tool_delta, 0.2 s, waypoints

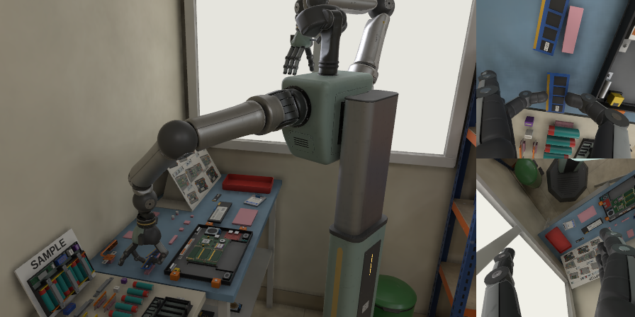R 255 186 1605, 0 100 0, -70 0 -71, 126, tips 0 -75 145, 23 74 147, 0 74 147, -23 74 147. L -299 766 1110, -3 100 0, 98 3 -18, 23, tips 0 22 129, 23 -91 139, 0 -18 131, -23 -88 140. Base. Camera 790, 0 34 94, 100 0 0

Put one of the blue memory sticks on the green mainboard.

R500500500 L500500491500500500485t500495498i500501501m500508496r500507504
